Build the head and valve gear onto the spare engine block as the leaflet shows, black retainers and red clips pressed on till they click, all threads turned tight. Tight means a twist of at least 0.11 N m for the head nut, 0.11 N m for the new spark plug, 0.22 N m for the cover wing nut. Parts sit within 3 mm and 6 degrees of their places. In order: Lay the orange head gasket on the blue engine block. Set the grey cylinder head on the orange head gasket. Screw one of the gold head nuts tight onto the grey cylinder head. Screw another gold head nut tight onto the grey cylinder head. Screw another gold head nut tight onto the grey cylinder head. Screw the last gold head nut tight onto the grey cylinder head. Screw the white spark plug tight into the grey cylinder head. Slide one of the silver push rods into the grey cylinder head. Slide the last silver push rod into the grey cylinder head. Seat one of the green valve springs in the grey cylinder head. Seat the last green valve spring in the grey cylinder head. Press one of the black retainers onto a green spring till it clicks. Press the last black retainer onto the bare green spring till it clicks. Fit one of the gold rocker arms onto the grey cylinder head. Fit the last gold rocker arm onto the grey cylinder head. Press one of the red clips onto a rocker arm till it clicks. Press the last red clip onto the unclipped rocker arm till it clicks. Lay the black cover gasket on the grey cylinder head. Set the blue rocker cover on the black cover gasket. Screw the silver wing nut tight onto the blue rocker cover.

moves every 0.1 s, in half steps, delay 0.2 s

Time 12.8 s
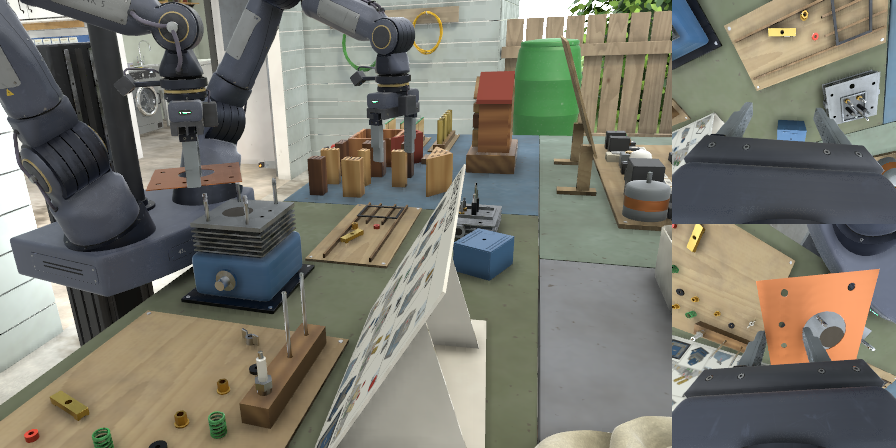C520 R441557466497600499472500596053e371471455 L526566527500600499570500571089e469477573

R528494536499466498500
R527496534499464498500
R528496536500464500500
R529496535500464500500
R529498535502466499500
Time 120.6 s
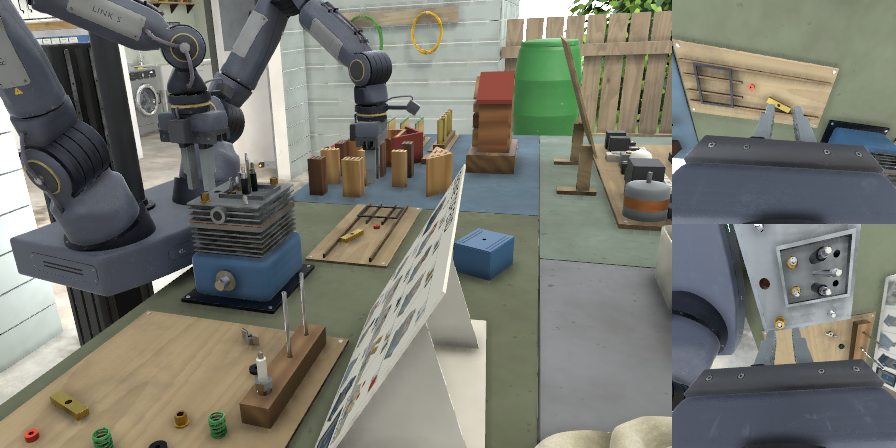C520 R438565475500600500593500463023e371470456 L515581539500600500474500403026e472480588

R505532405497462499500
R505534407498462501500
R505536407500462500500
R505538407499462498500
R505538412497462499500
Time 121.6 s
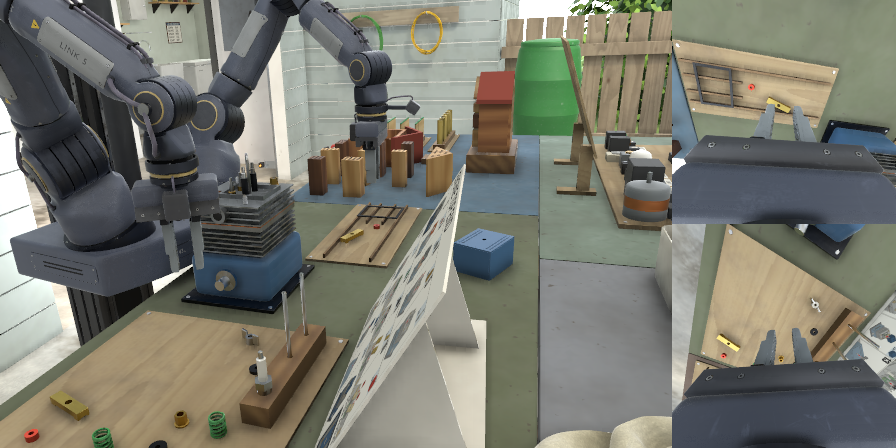C520 R442583426500600501595500530023e383478441 L515581538500600500474500403026e472480588

R504544414498462501500e520544442
R506546413499462498500
R506548418499464498500
R504548423497466499500
R503544439498470501500
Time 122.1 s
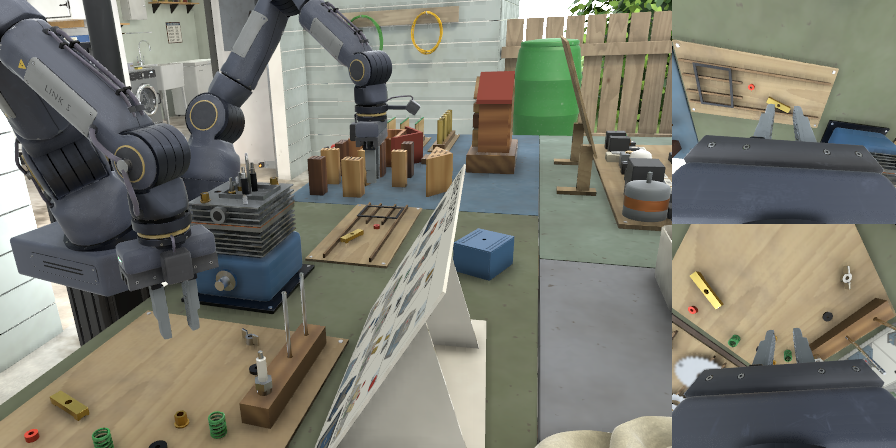C520 R444595403500600501580500560026e389489427 L515581538500600500474500403026e472480588

R501534460500478500500
R502520481
R501510493
R501504502497500499500
R499502503
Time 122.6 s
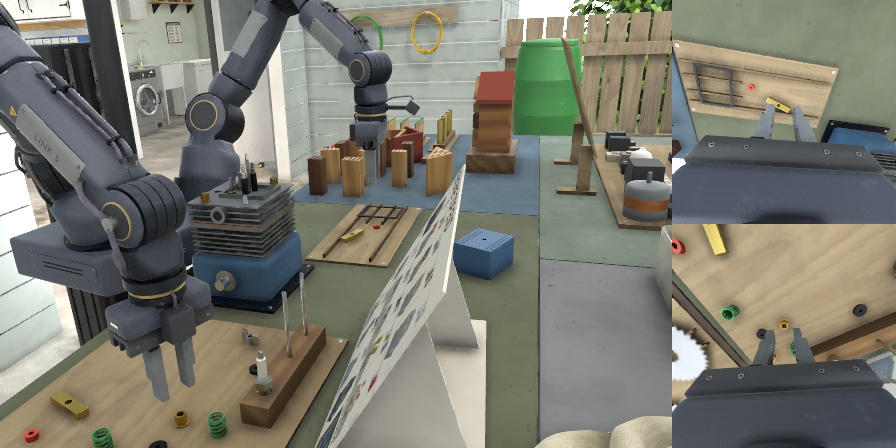C520 R445605391500600501567500574026e391497420 L515581538500600500474500403026e472480588

hold
R498500501
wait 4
R499496503
R500496504
hold
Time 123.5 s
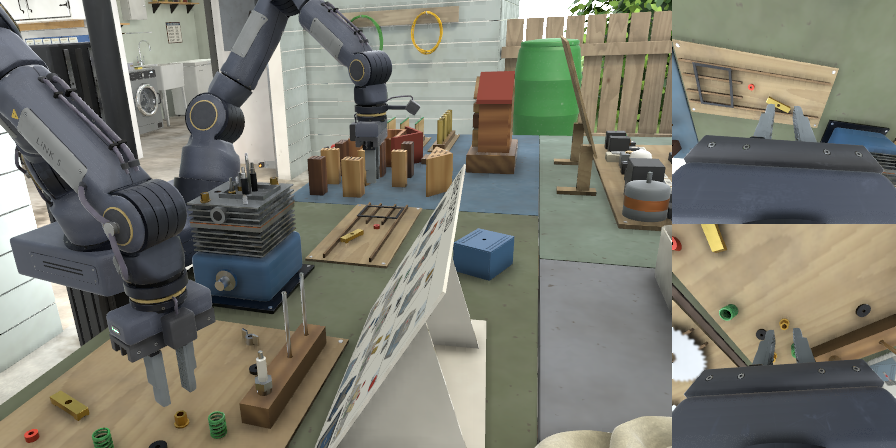C520 R445606391500600500567500574026e391497420 L515581538500600500474500403026e472480588

hold
hold
R500518500
R501538502
R499546503
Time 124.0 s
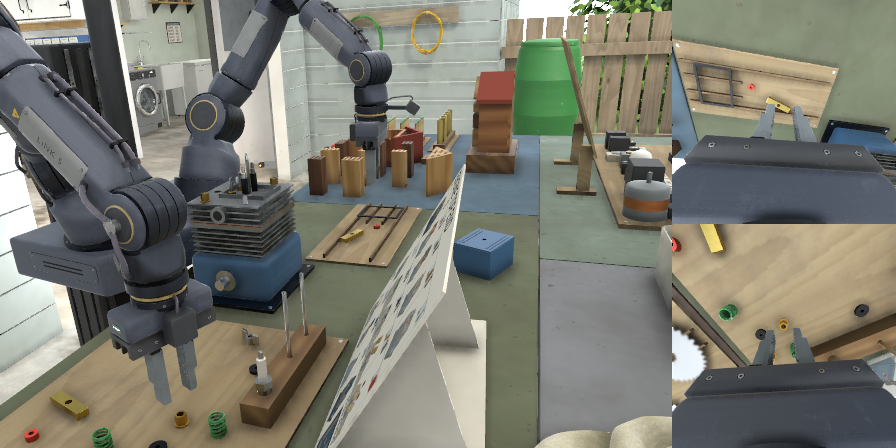C520 R445607392500600500567500574026e392498420 L515581538500600500474500403026e472480588

R499538503
R498522501
R498510501
hold
hold
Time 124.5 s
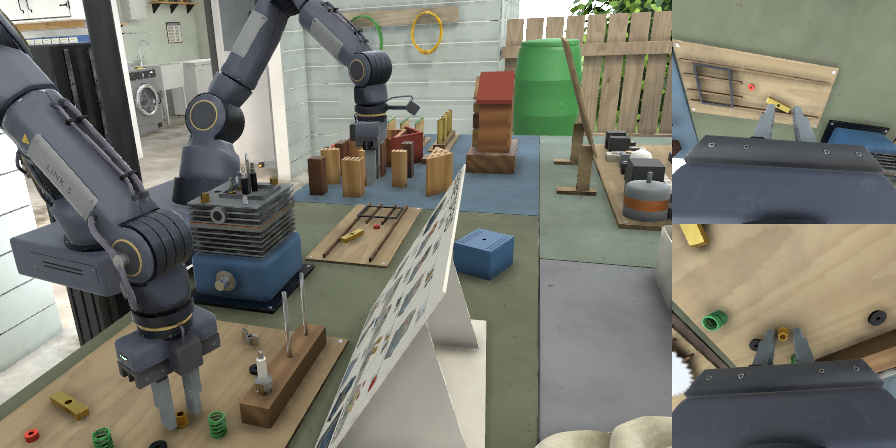C520 R445615392500600500567500574026e395502417 L515581538500600500474500403026e472480588

R499498503500500500474
hold
hold
hold
hold
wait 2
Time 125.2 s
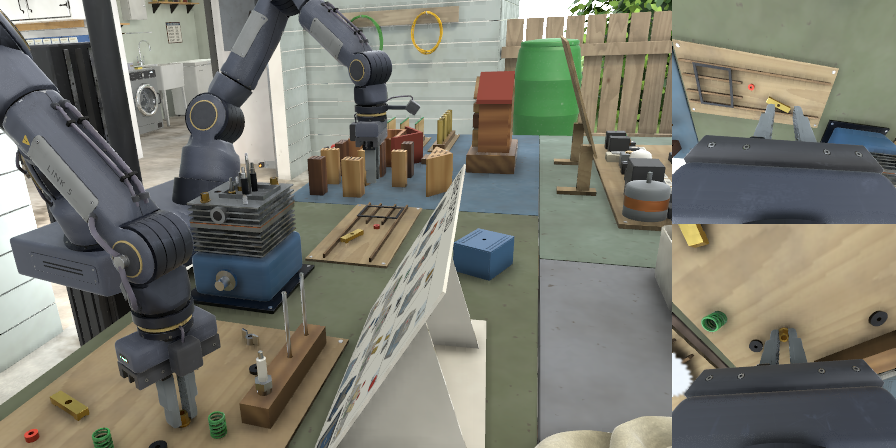C520 R445615392500600500567500574013e395502417 L515581538500600500474500403026e472480588

hold
R500478504500498500500
R501456511500494500500
R503438536500484500500
R506434561500474500500
R510434579500468500500
R513434584500468500500e479458536
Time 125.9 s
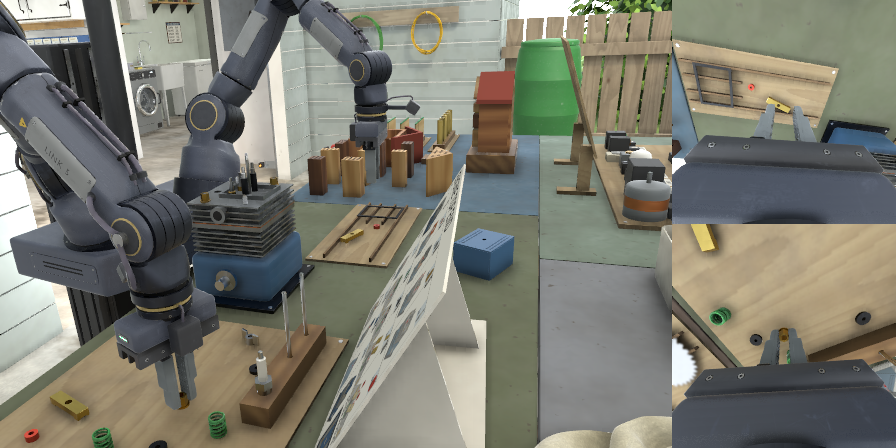C520 R446606397500600500561500579013e392494422 L515581538500600500474500403026e472480588

R512434587502468499500
R510436588503466501500
R511436590501466502500
R511438590500468500500
R511440590500468500500
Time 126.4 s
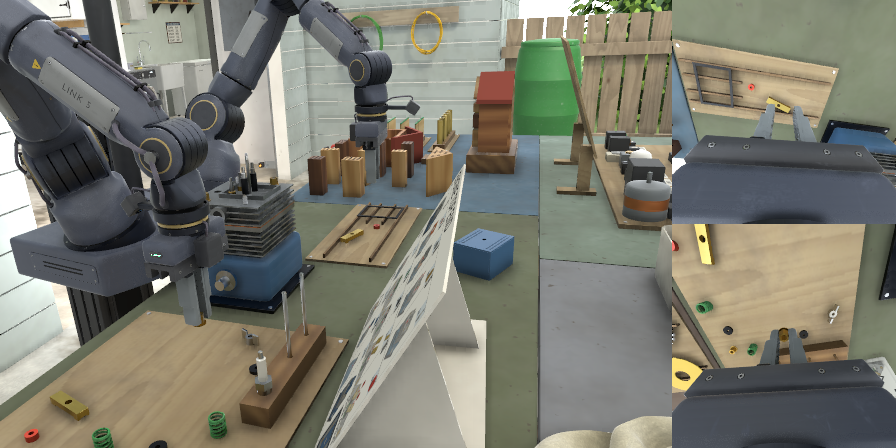C520 R449589419500600500534500594013e386483433 L515581538500600500474500403026e472480588

R511440590502466499500
R513440591502466499500
R511442590501468502500
R512440592501466502500
R512442592500466500500
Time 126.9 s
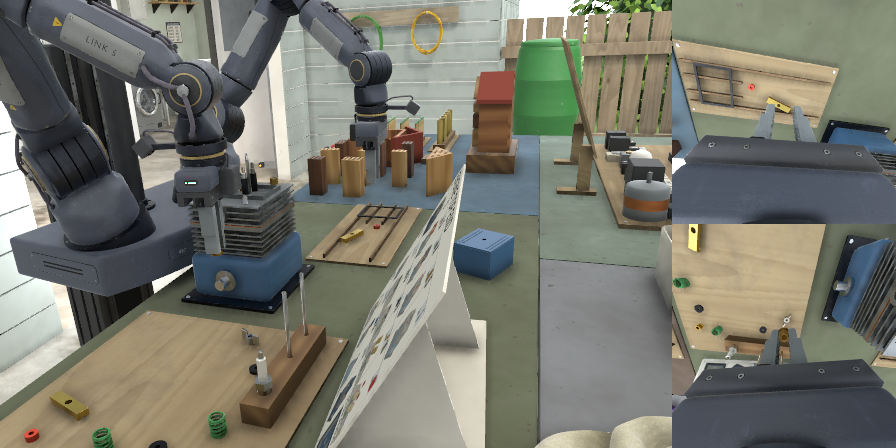C520 R452574442501600500505500600013e383477442 L515581538500600500474500403026e472480588

R512446592502468499500
R511446594502468499500
R511450594500468500500
R512462587500470500500e530504497
R507494558501480502500
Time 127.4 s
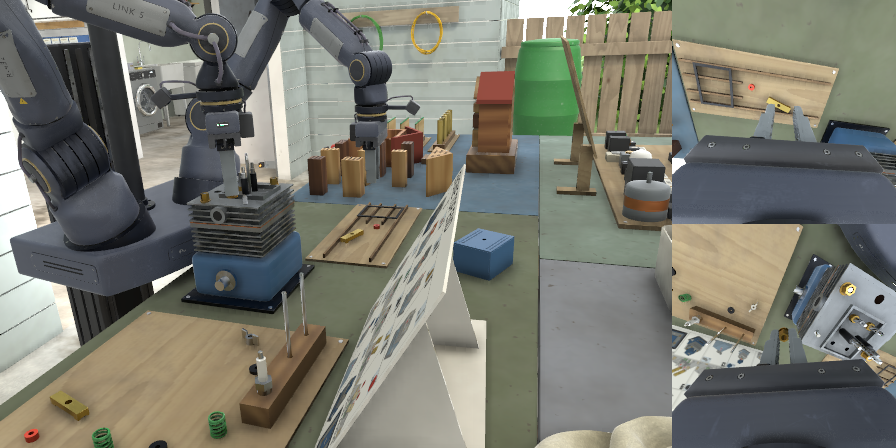C520 R455559466500600500476500597013e384474447 L515581538500600500474500403026e472480588

R503522525
R498524505502498499500
hold
hold
hold
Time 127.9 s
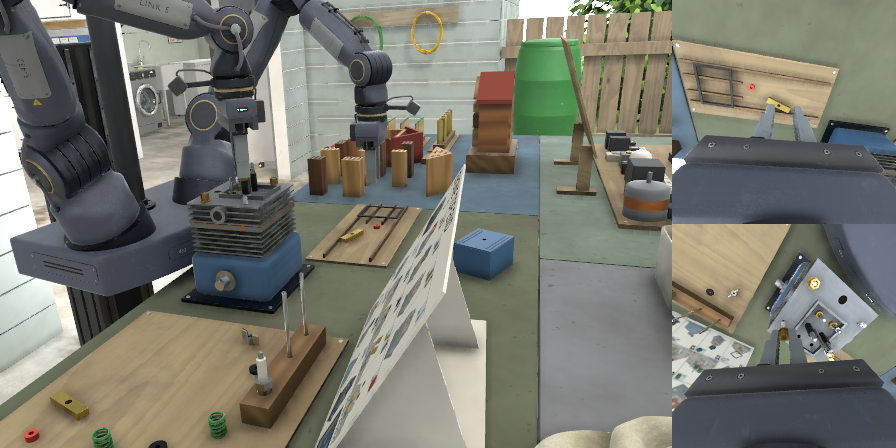C520 R457560476500600500464500593013e389476445 L516581538500600500474500403026e472480588

hold
hold
hold
R497500499
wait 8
R500514500
R501530502
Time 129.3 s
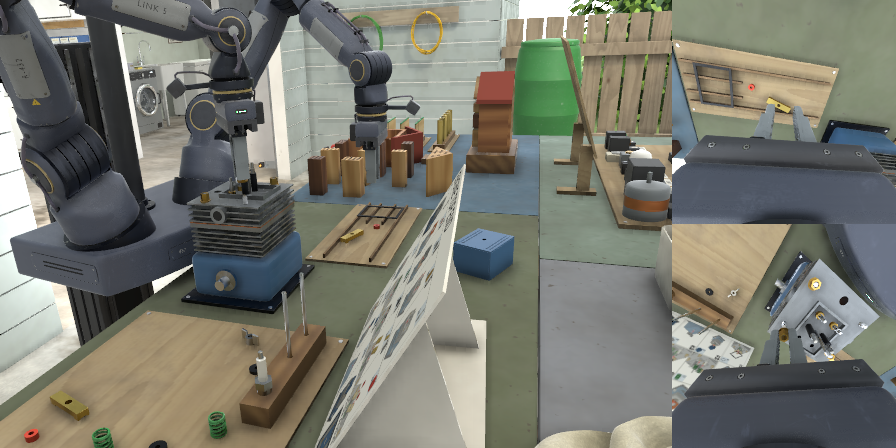C520 R456560476500600500464500593013e389476445 L515581538500600500474500403026e472480588

R498534501
R496528502
R498522501
R498520501
R498512501
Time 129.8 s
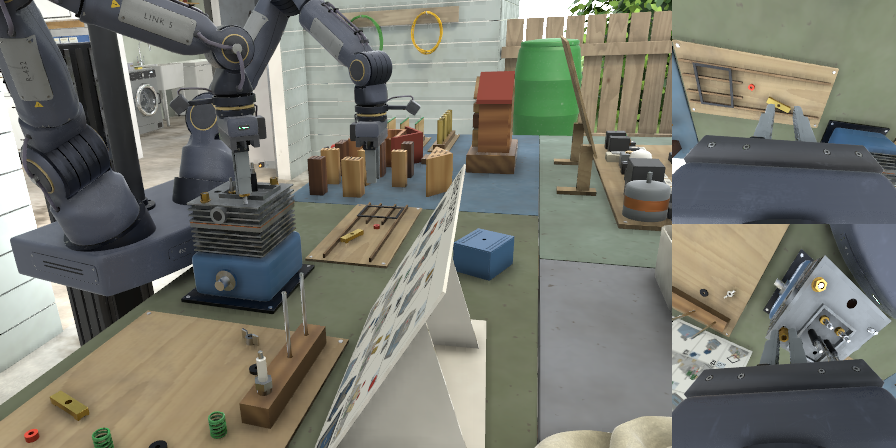C520 R457567476500600500464500593013e392477444 L515581538500600500474500403026e472480588

R498504501
hold
hold
R498502501500540500500
R498502501500582500500
R498502501500602500500
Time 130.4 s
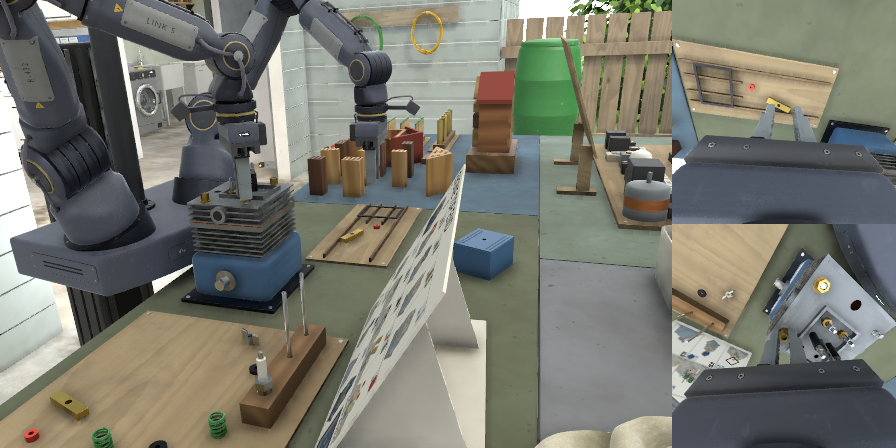C520 R457569476500600500473500596013e393477444 L515581538500600500474500403026e472480588

R498502501500602500500
R498502501500604500500
R498502501500602500500
R498502501500604500500e501496511
R498502501500604500500
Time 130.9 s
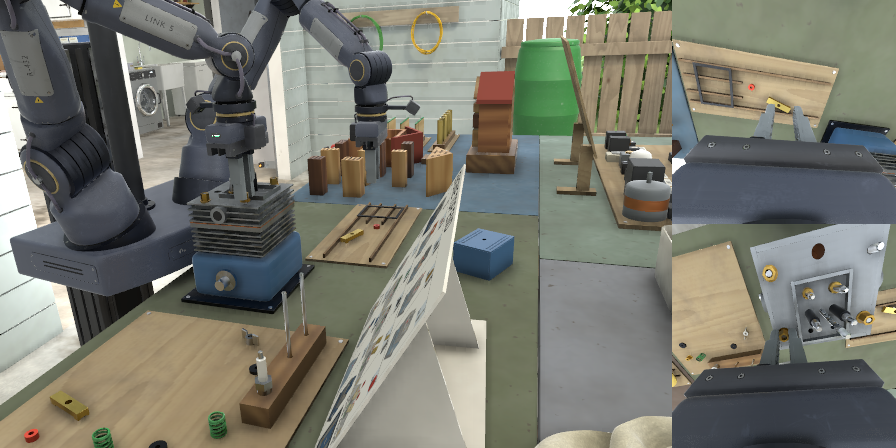C520 R457569476500600500560500580013e392474449 L515581538500600500474500403026e472480588

R498502501500602500500
R498502501500602500500
R498502501500604500500
R498502501500602500500
R498502501500604500500
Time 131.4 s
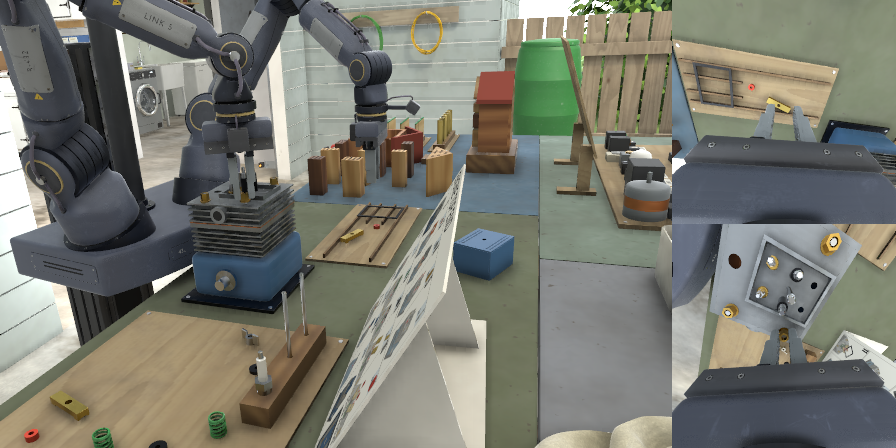C520 R457569476500600500600500501013e392473452 L515581538500600500474500403026e472480588

R498502501500604500500
R498502501500604500500
R498502501500598500510e503498505
R498502501500562500507
hold
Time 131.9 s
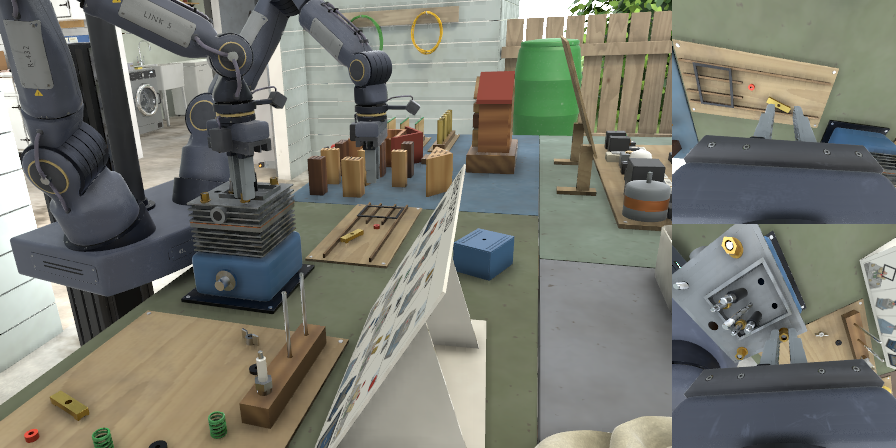C520 R457569476500600500563500422013e392471456 L515581538500600500474500403026e472480588

hold
R498498501500494500500
R498498501499456498500
R498498501499414498500
R497498499500392500500
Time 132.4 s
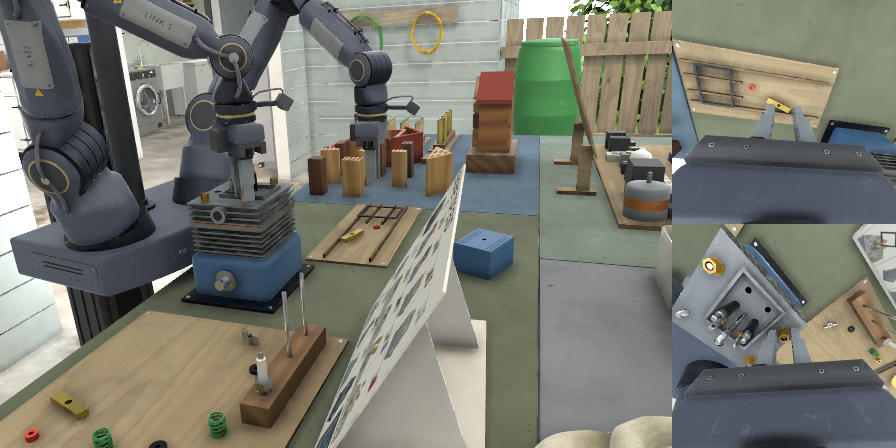C520 R457569476500600500563500422020e392472455 L515581538500600500474500403026e472480588

R497498499500388500500
R498498501500390500500
R498500501500386500500
R498500501500388500500e506510480
R498500501500388500500
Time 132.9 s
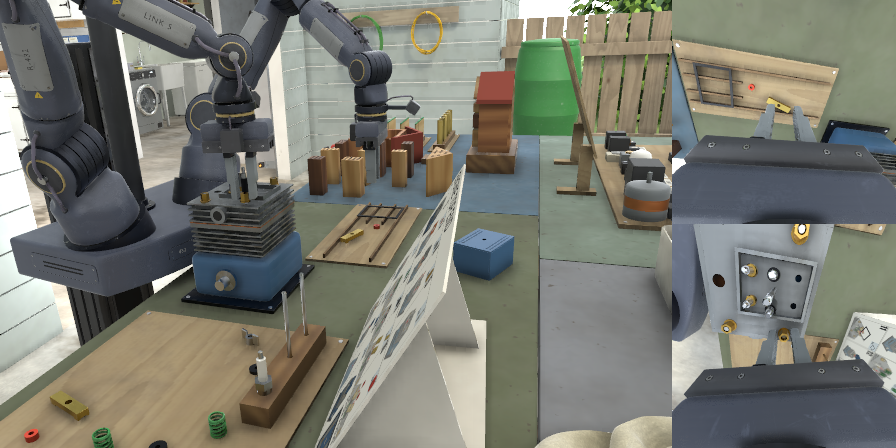C520 R457569476500600500600500510020e392473452 L515581538500600500474500403026e472480588

R497498499500386500500
R497498499500386500500
R498498501500388500500
R498498501500388500500
R498498501500386500500
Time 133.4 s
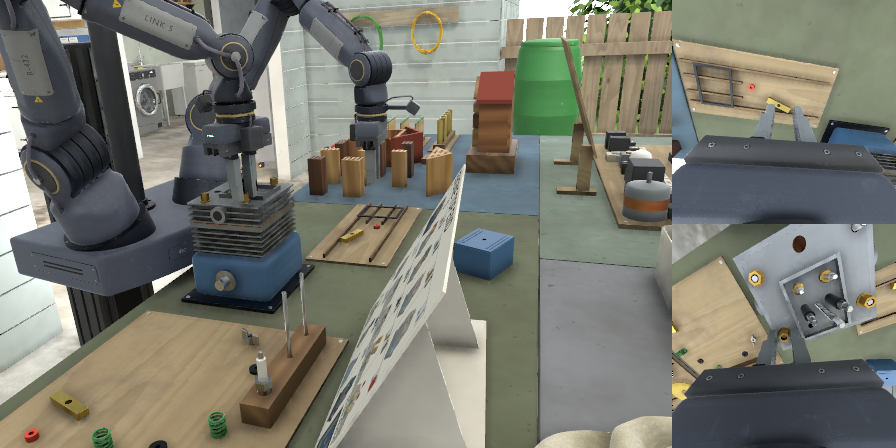C520 R457569476500600500545500589020e392475448 L515581538500600500474500403026e472480588

R498500501500388500500e506516475
R498500501500390500500
R497498499500390500500
R498498501500388500500
R498500501500388500500
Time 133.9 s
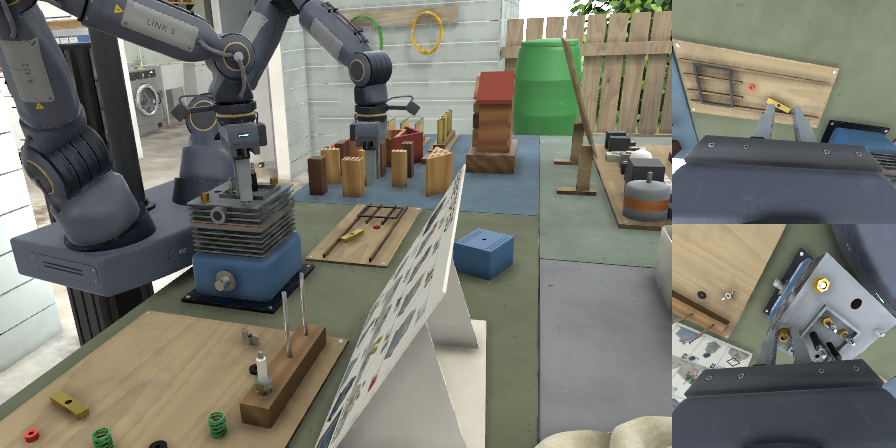C520 R457569476500600500448499586020e393478442 L515581538500600500474500403026e472480588

R498500501500388500500e509520472
R498498501499386498500
R497498499499388498500
R498500501500388500500e512526468
R498500501500388500500
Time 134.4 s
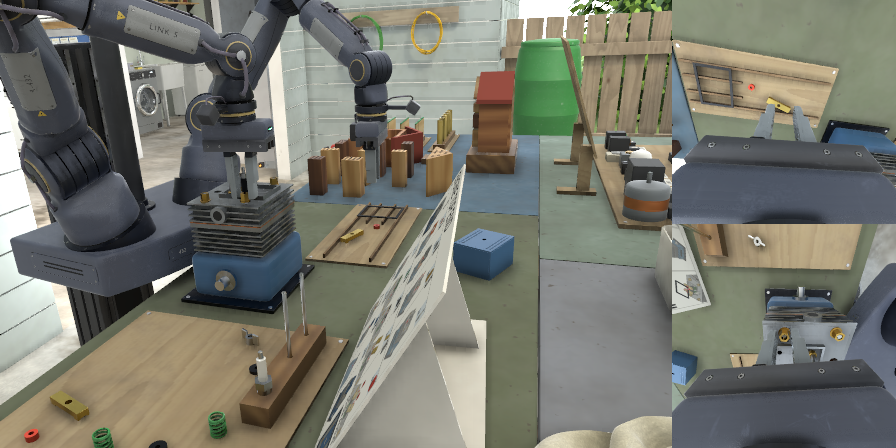C520 R457569476500600500400500502020e395483436 L515581538500600500474500403026e472480588

R498498501500388500500
R498498501500388500500
R498500501500396500500e515536466
R497500499500432500500
R497500499500474500500
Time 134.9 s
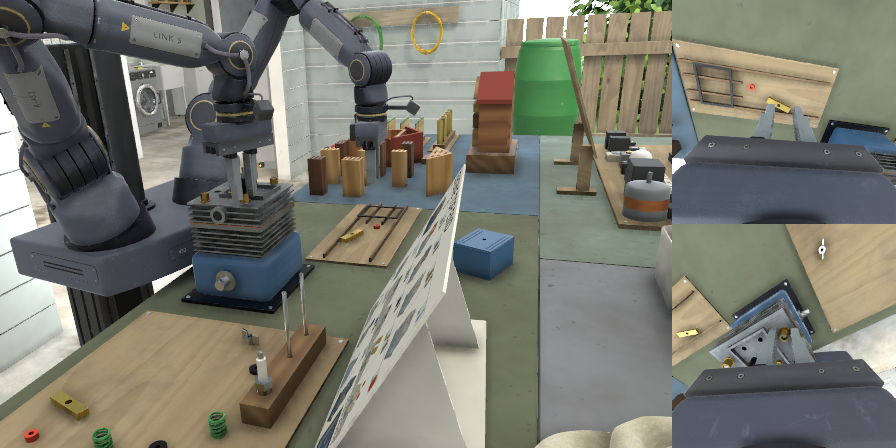C520 R457569476500600500444500417020e398490428 L515581538500600500474500403026e472480588

hold
R499498503500500500480
hold
hold
hold
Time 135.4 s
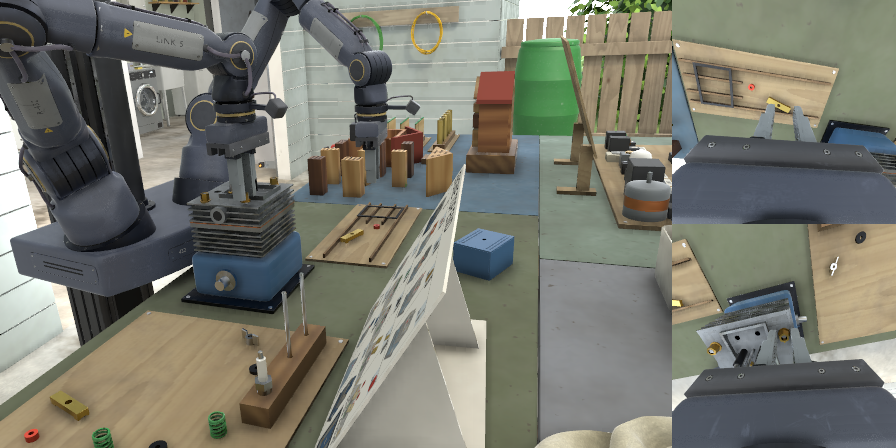C520 R457569476500600500454500411020e399492427 L515581538500600500474500403026e471480588

hold
hold
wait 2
R498500501500508500500
R498500501500544500500
R498500501500584500500
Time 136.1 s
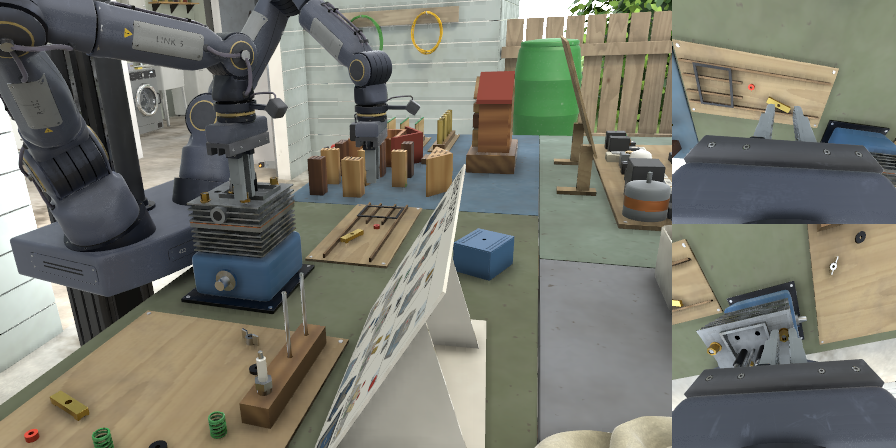C520 R457569476500600500452500412013e399492427 L515581538500600500474500403026e472480588

R498500501500608500500
R498500501500610500500e491472528
R498500501500610500500
R498500501500614500500
R498500501498614501500
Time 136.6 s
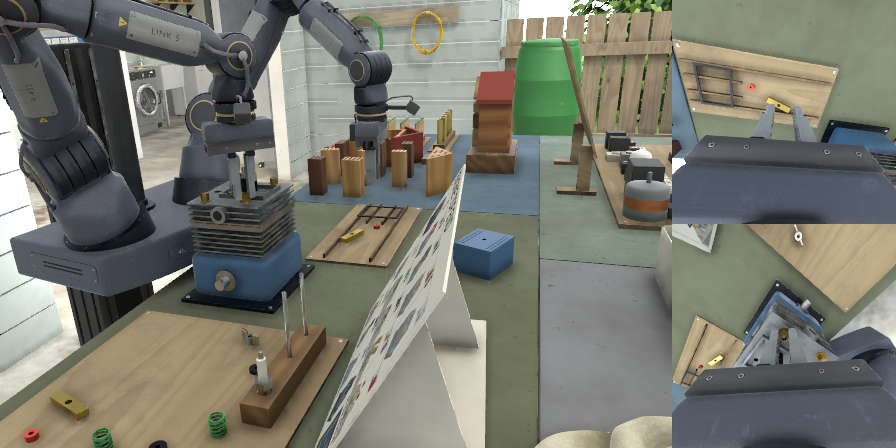C520 R457569476500600501402500481013e395484434 L515581538500600500474500403026e472480588

R498500501498614501500
R499500503500612500500e497486521
R499500503499612498500
R499500503500610500500
R500500500500614500500
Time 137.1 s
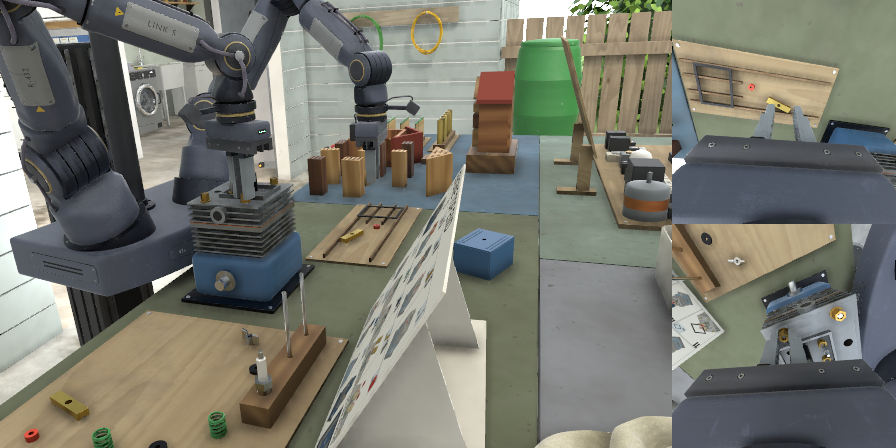C520 R457569476500600500432500573013e394479441 L515581538500600500474500403026e472480588

R500500500500614500500
R500500500499610498500
R500500500499612498500
R500500500500612500500e501494513
R500500500500614500500
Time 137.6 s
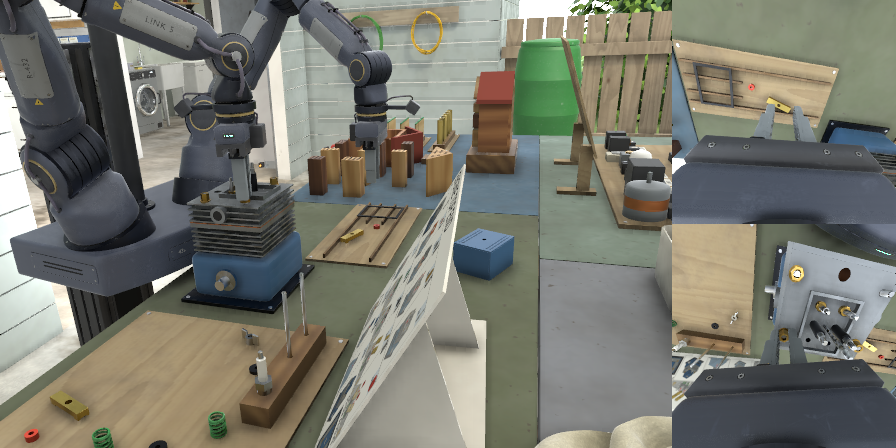C520 R457569476500600500525500597013e392475447 L515581538500600500474500403026e472480588

R500500500500612500500
R500500500499610498500
R500500500497610499500
R500500500500610500500
R499500498500612500500
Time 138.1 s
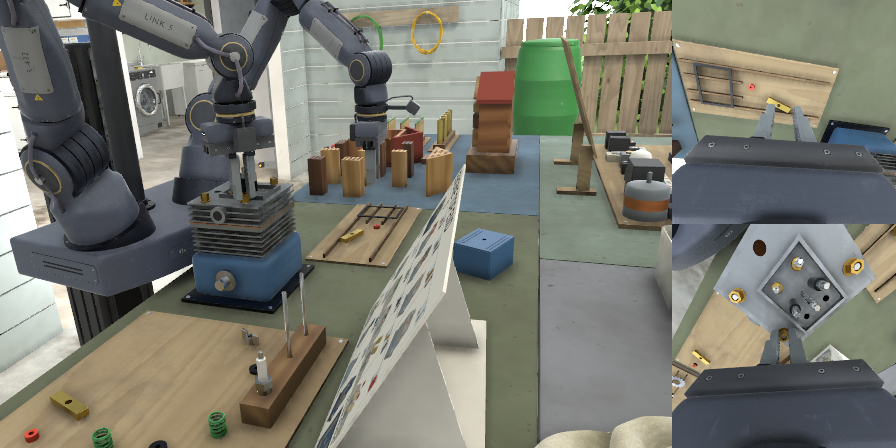C520 R457569476500600500595500530013e392473451 L515581538500600500474500403026e472480588

R499500498499612498500
R499500498499612498500e500496509
R497500499500614500500
R497500499500604500510
R497500499498568501507
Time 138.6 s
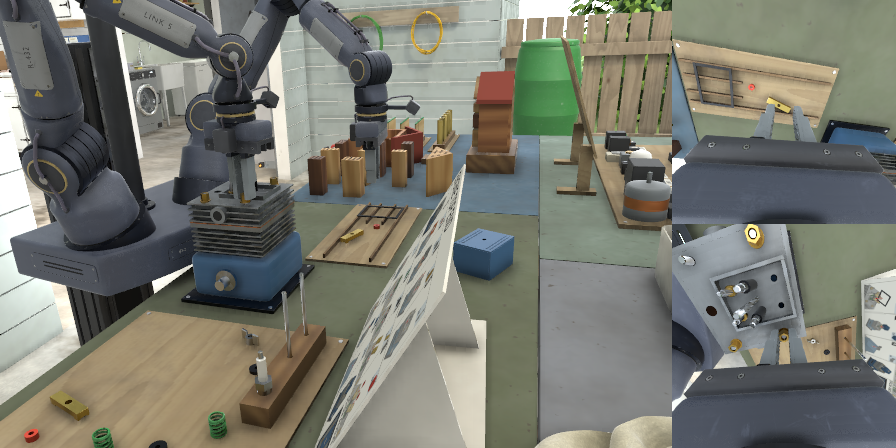C520 R457569476500600501576500435013e392472455 L515581538500600500474500403026e472480588

hold
R497498499500504500500
R498498501
hold
hold
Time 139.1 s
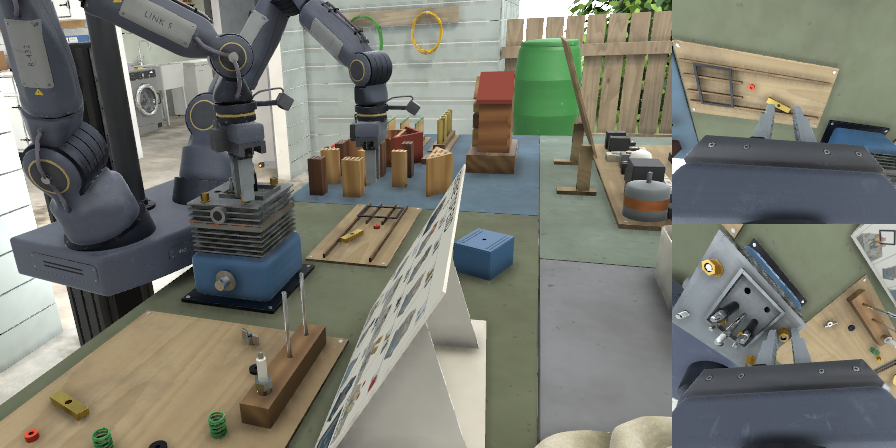C520 R457569476500600500553500415020e392471456 L515581538500600500474500403026e472480588

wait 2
R498500501500456500500
R498500501500410500500
R497498499500390500500
R497498499500390500500
R498498501500388500500
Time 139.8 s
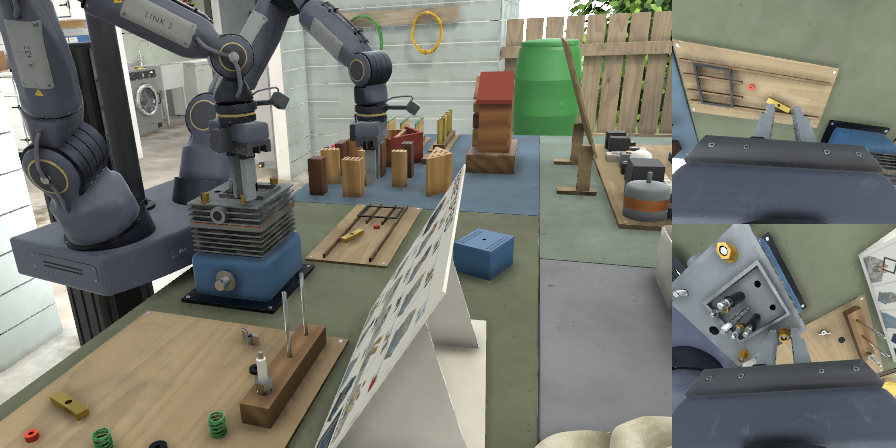C520 R457569476500600500583500444020e392472454 L515581538500600500474500403026e472480588

R498500501500388500500e502510479
R498500501500388500500
R497500499500390500500
R498498501500390500500
R498498501500386500500
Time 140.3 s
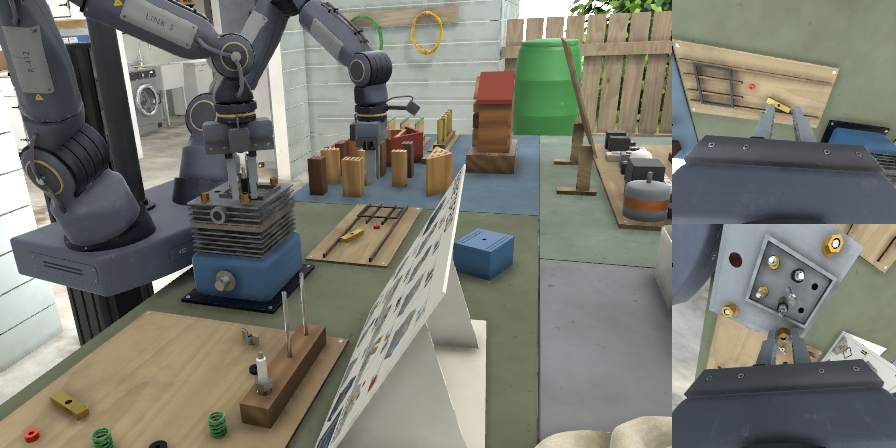C520 R457569476500600500592500539020e392474450 L515581538500600500474500403026e472480588

R498498501500390500500
R497500499500390500500
R497500499500388500500e504512476
R498498501500388500500
R498498501500388500500
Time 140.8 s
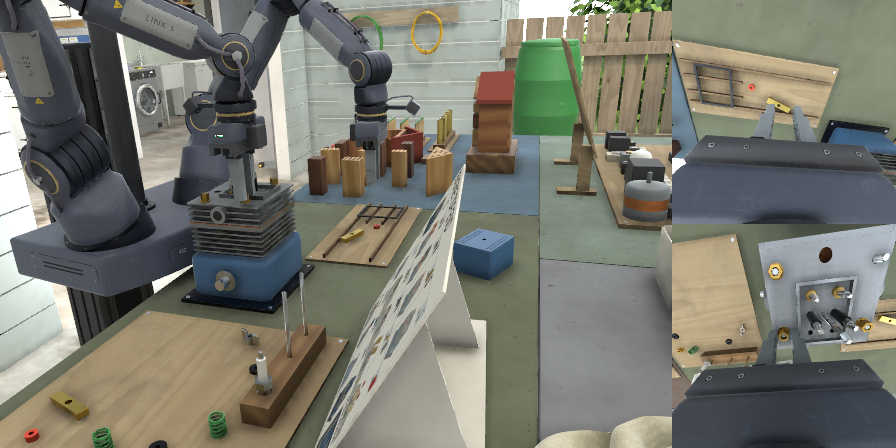C520 R457569476500600500516500599020e393476446 L515581538500600500474500403026e472480588

R498498501500388500500
R496500502500388500500
R498500501500388500500e509520472
R497500499500388500500
R497498499500388500500
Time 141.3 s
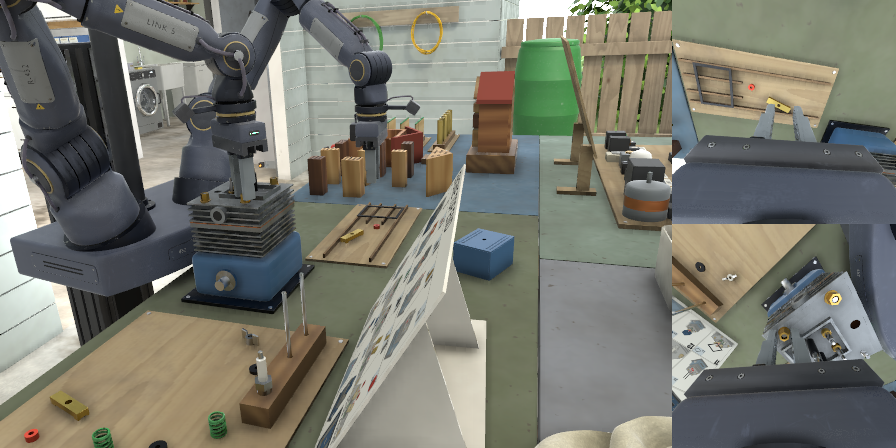C520 R457569476500600500425500566020e394479440 L515581538500600500474500403026e472480588

R498498501500390500500
R498500501500388500500
R498500501500388500500e513530465
R498498501500390500500
R498498501500388500500
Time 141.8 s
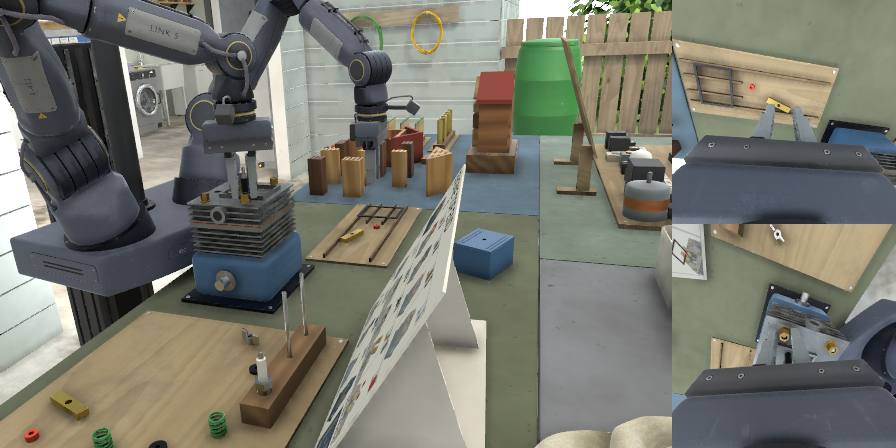C520 R457569476500600500404500471020e396485433 L515581538500600500474500403026e472480588

R498500501500394500500
R498500501500434500500
hold
R498498501499496498500
R498500501499500498480
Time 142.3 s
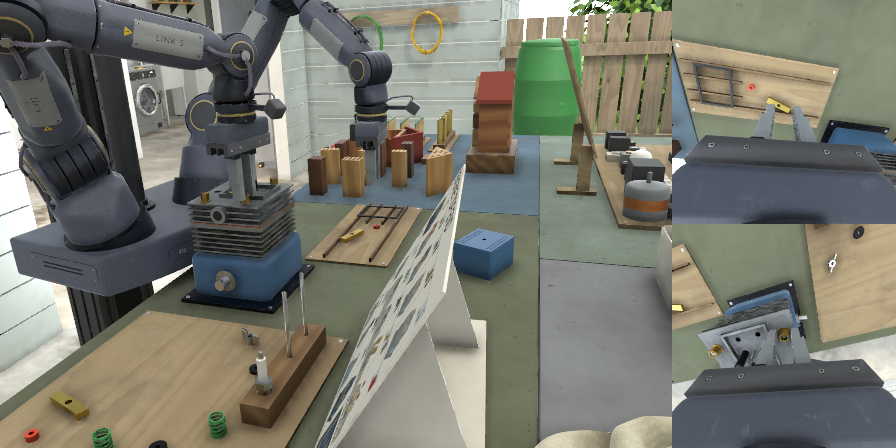C520 R457569476499600500454500411020e399491427 L515581538500600500474500403026e472480588

hold
hold
hold
hold
hold
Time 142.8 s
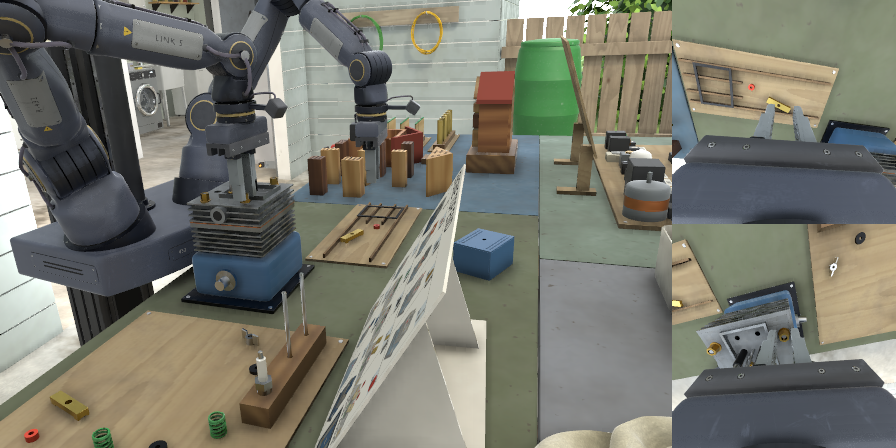C520 R457569476500600500454500411015e398491428 L515581538500600500474500403026e472480588

R498498501500508500500
R498498501500544500500e497492508
R498498501500586500500
R498498501500608500500
R498498501500612500500
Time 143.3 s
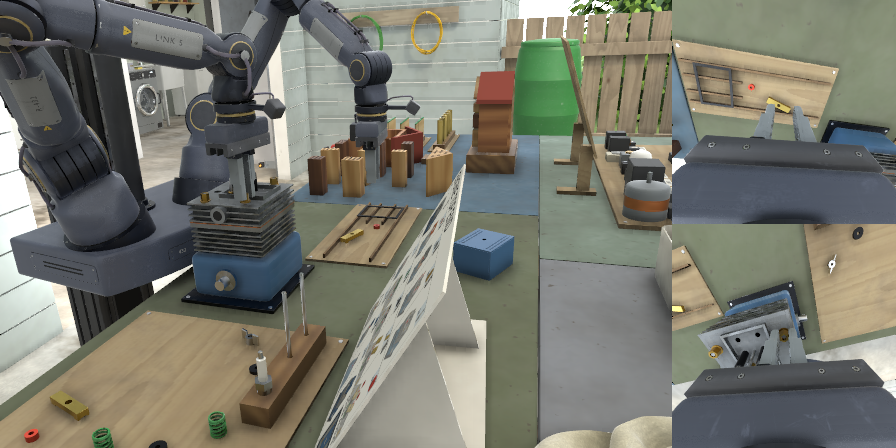C520 R457569476500600500437500422013e397489430 L515581538500600500474500403026e472480588

R498498501500610500500
R498498501500614500500e492478526
R498498501500614500500
R499498503500612500500
R499498503500612500500
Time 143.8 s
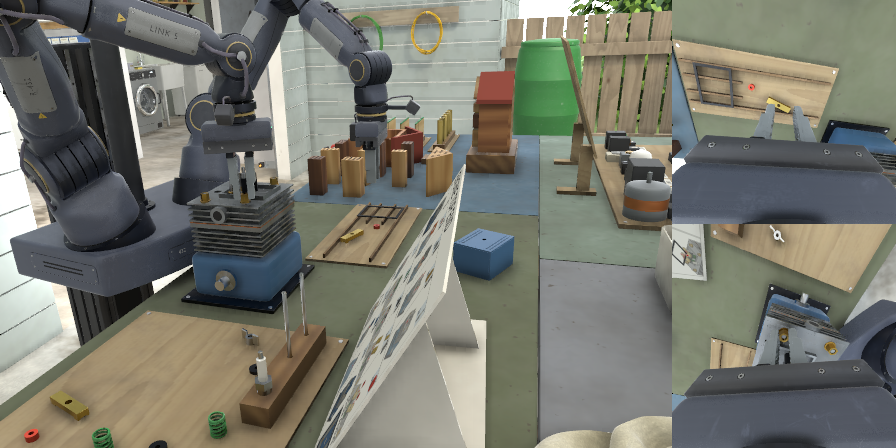C520 R457569476500600500401500512013e395482438 L515581538500600500474500403026e472480588

R499498503500612500500
R499498503500612500500
R500498500499612498500
R500498500499612498500e498490514
R500498500500610500500
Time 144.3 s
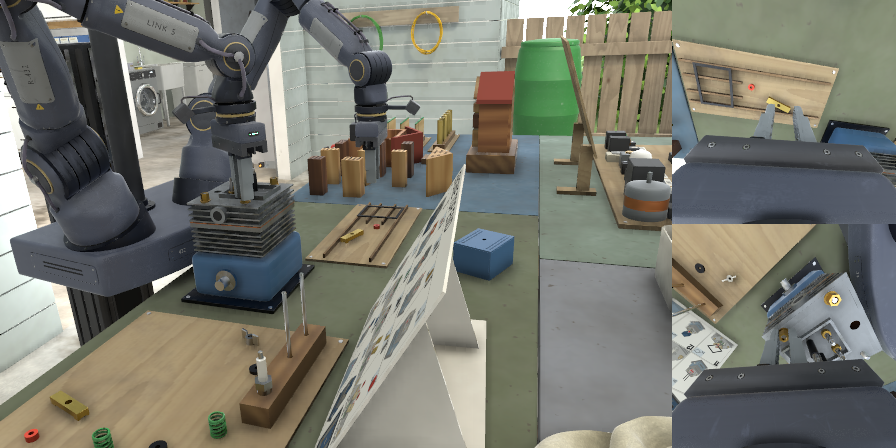C520 R456569476500600500458500591013e393477445 L515581538500600500474500403026e472480588

R500498500500612500500
R500498500499612498500
R500498500499614498500
R500498500500610500500
R500498500500610500500
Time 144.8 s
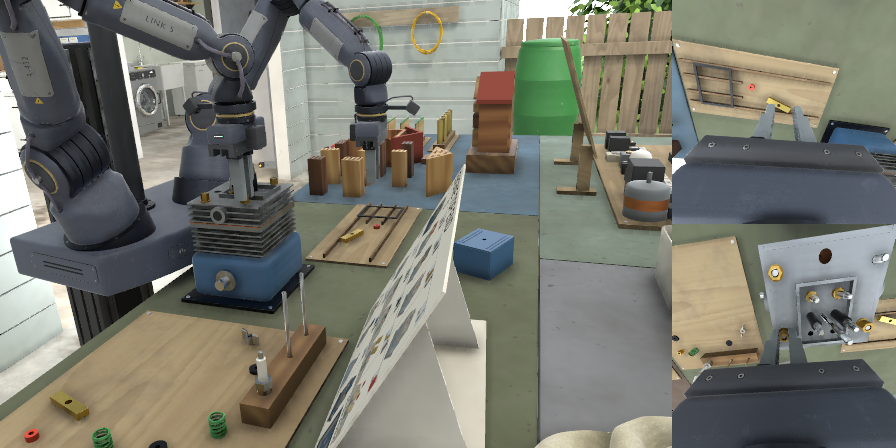C520 R457569476500600500554500584013e392474449 L515581538500600500474500403026e472480588

R500498500498610501500
R500498500497610499500
R499498498499612498500e498496510
R499498498499612498500
R499498498500610500500
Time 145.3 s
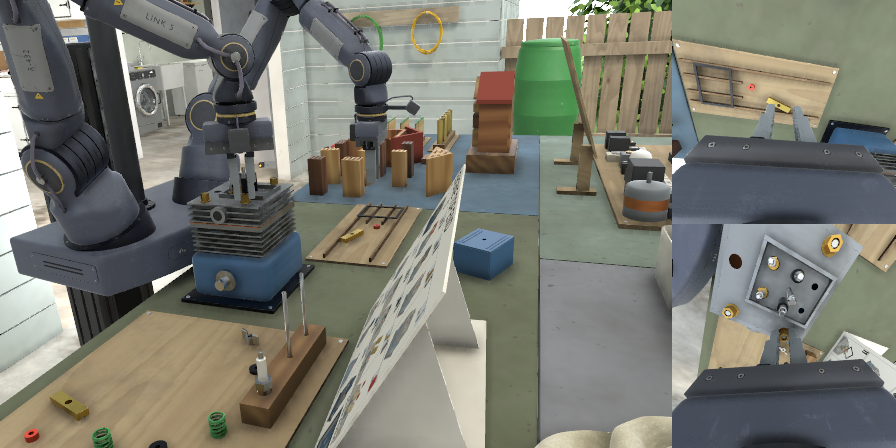C520 R457569476500600500600500500013e392472453 L515581538500600500474500403026e472480588

R497498499500612500500
R497498499499606498510
R497498499498568501507
R497498499498526501500
hold
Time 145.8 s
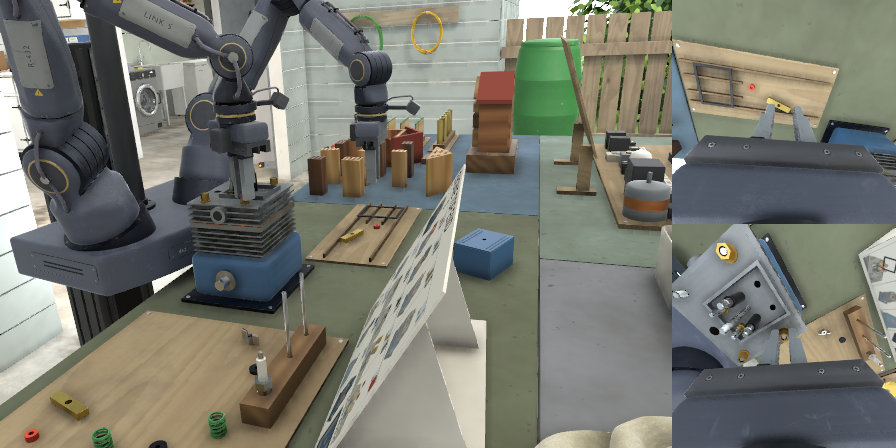C520 R457569476500600500558500418013e392471456 L516581538500600500474500403026e472480588

hold
hold
hold
hold
R498500501500456500500
R498498501500410500500
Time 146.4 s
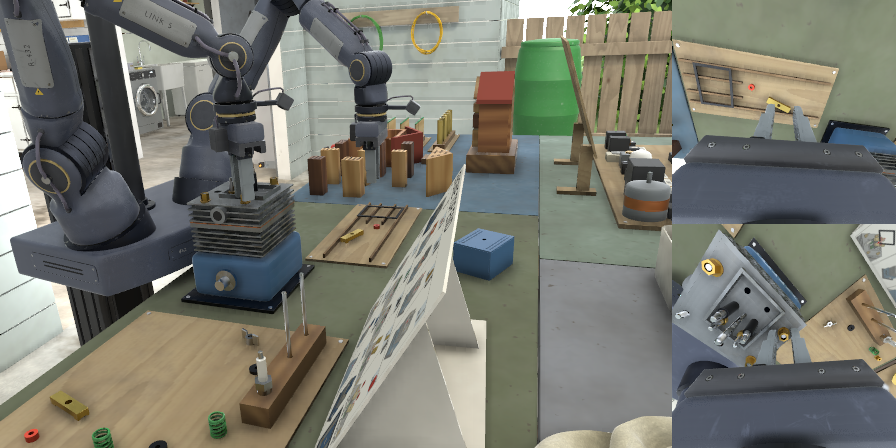C520 R457569476500600500554500416020e392471456 L515581538500600500474500403026e472480588

R498498501500390500500
R498498501502388499500
R498500501500390500500e502510479
R497500499500388500500
R497500499500388500500
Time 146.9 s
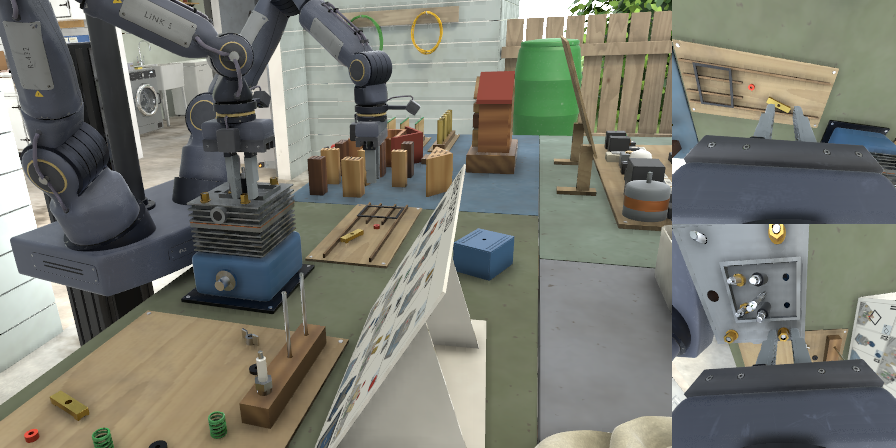C520 R457569476500600500599500490020e392473453 L515581538500600500474500403026e472480588

R498498501500388500500
R496498502500386500500
R498498501500386500500
R498500501500388500500
R498500501500388500500e507512477
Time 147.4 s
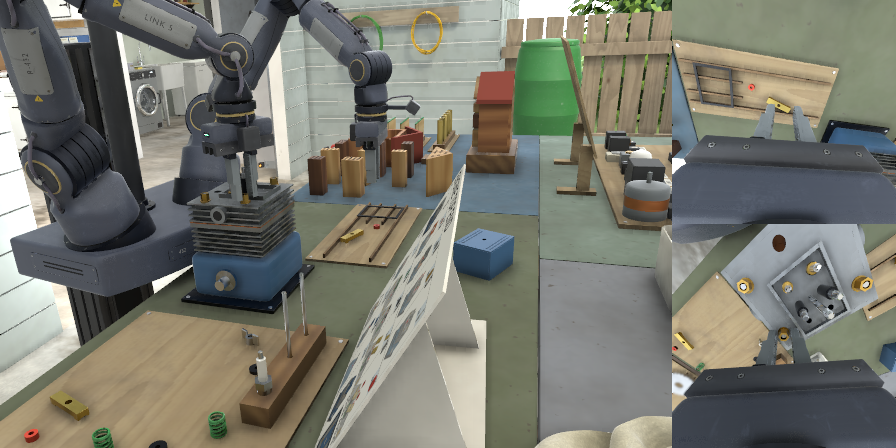C520 R457569476500600500562500579020e392474449 L515581538500600500474500403026e472480588

R498498501500390500500
R497498499500388500500
R498498501500388500500
R498500501500388500500
R498500501500388500500
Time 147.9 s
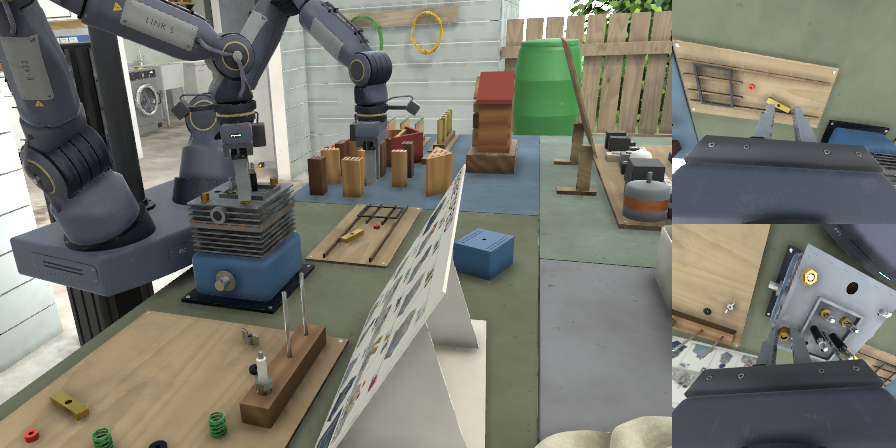C520 R457569476500600500466500594020e393477444 L515581538500600500474500403026e472480588

R498498501500390500500e507518472
R498498501500390500500
R497500499500388500500
R497500499500388500500
R498498501499388498500e510526469
